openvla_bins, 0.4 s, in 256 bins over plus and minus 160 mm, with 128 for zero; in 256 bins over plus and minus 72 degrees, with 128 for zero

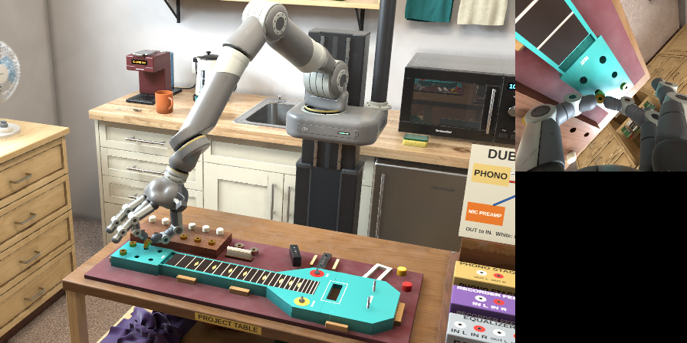R -287 178 1617, -41 90 14, -80 -28 -53, 10, tips 0 -19 158, 30 94 176, 0 14 160, -30 95 176. Base. Camera 809, 2 -94 -35

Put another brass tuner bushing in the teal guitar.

128 133 131 130 130 119 0 128 128 128 128 128 128 128 128 128 128 128 128 128 128 128
